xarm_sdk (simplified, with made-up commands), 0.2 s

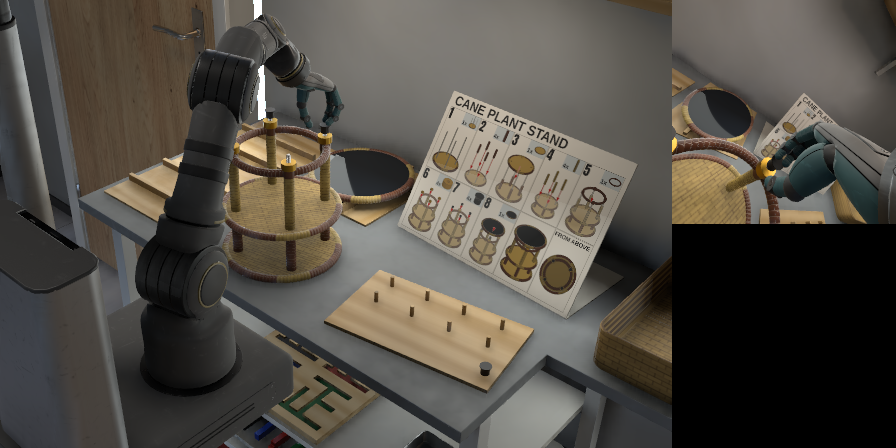R 547 206 279, 3 0 -100, 94 -34 3, 23, tips 13 21 104, 18 57 105, 4 57 104. Base. Camera -543 -833 1005, 62 57 -53, 68 -74 1
arm.set_servo_cartesian([546.6, 206.3, 278.8, 178.5, -0.7, 70.2])
arm.set_gripper_position(241)
arm.move_thumb(12.9, 21.5, 104.1)
arm.move_index(18.2, 57.2, 104.8)
arm.move_middle(3.8, 56.8, 104.4)
base.move(0.0, 0.0, 0.0)

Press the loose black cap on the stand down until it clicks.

arm.set_servo_cartesian([544.8, 206.8, 276.1, 180.1, 0.0, 70.1])
arm.set_gripper_position(338)
arm.move_thumb(12.9, 17.5, 105.1)
arm.move_index(17.2, 62.2, 105.8)
arm.move_middle(3.7, 62.6, 106.4)
